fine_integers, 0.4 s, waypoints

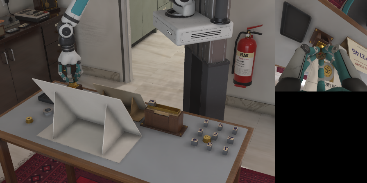R 622 -3 140, 0 0 -100, -33 94 0, 24, tips 0 -19 146, 18 -6 145, 12 16 146, -12 17 146, -20 -6 146. Base. Camera 738 1524 880, -25 -84 -48, -95 30 -3
62170,-266,14029,5315,-30962,68,2371,0,-1898,14605,1777,-575,14534,1164,1591,14599,-1212,1699,14639,-1980,-610,14618,0,0,0

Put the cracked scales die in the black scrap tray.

64792,-3454,17464,2971,-31276,102,848,0,-597,13905,281,-86,13636,121,228,13591,-142,-15,13532,-165,-62,13563,-10,-2,0
